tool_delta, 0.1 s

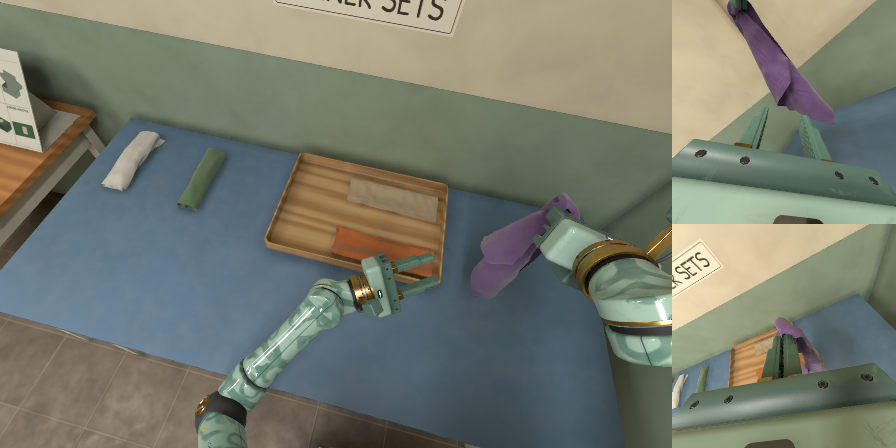R 339 385 262, 20 50 84, 93 18 -33, 2. L 211 590 270, 95 -17 28, 30 78 -54, 44. Base. Camera 874, 4 85 53, 100 -5 0

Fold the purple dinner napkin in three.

R504500497500500500502 L496495510511509511500 B500500500
